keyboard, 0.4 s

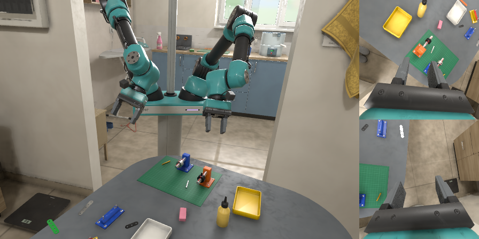R -193 340 825, -40 79 -47, -91 -31 26, 69. L 144 358 780, -6 78 -62, -99 -11 -3, 43. Camera 536, 2 39 92, 100 -4 0

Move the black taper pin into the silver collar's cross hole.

R> a53 r22 w18 k3 q3 l3 L> a29 f39 s72 i5 q1 l4 x10
